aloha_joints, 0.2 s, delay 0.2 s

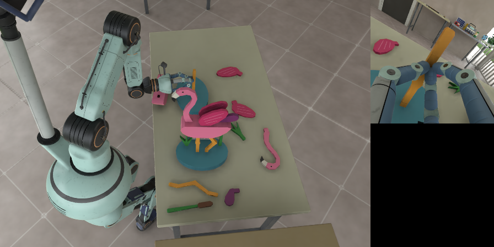R joints -17 41 132 -124 91 -89, 476 -53 157, 78 -63 -5, -63 -78 0, 0, tips 0 -13 146, 6 5 148, -3 -1 144. Torso joints 187. Base. Camera -233 -626 1201, 41 36 -84, 64 -77 -1
[-0.299, 0.712, 2.301, -2.167, 1.590, -1.556, 0.00, 0.000, -0.013, 0.146, 0.006, 0.005, 0.148, -0.003, -0.001, 0.144, 0.187, 0.000, 0.000, 0.000]

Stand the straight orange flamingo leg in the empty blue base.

[-0.322, 0.710, 2.317, -2.144, 1.599, -1.547, 0.30, 0.000, -0.029, 0.147, 0.025, 0.015, 0.147, -0.026, 0.015, 0.147, 0.187, 0.000, 0.000, 0.000]
